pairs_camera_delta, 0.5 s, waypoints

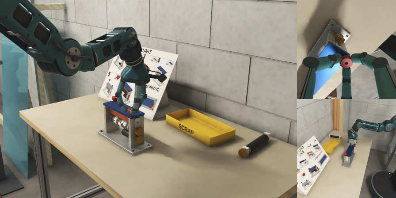R -58 34 1105, -13 97 19, -65 6 -75, 22, tips 0 -20 152, 16 9 152, -16 9 152. Base. Camera 552, 0 -94 -33

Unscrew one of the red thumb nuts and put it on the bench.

position x=+0 y=-13 z=-16 rotation rx=-0.3 ry=+2.7 rz=+0.9 grip=-14 thumb thumb_x=+0 thumb_y=+8 thumb_z=-3 index index_x=-8 index_y=-4 index_z=-4 middle middle_x=+8 middle_y=-4 middle_z=-4 | base forward=-1 left=+0 turn_left=+0.0
